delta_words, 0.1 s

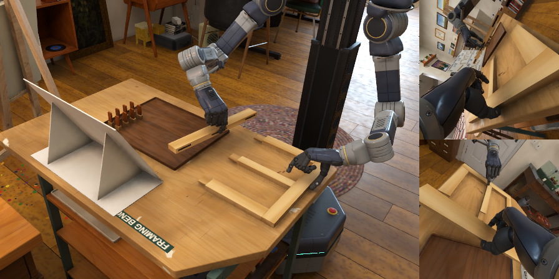R 44 686 1077, 0 100 1, 65 1 -76, 21, tips 15 22 124, 15 70 125, 6 45 62, -10 42 56, -22 42 50. L 305 746 899, -48 86 -17, 79 35 -50, 47, tips 15 -4 125, 15 -89 125, 6 -44 74, -10 -40 66, -21 -39 60. Base. Camera 778, 2 56 83, 100 -3 0

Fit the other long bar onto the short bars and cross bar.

R right 15 down 10 near 16 ccw 8 close 15t502517496i503483496m500500500r500500500l501500500 L right 0 close 1t500501500i500500500m500500500r500499499l500500500 B500500500
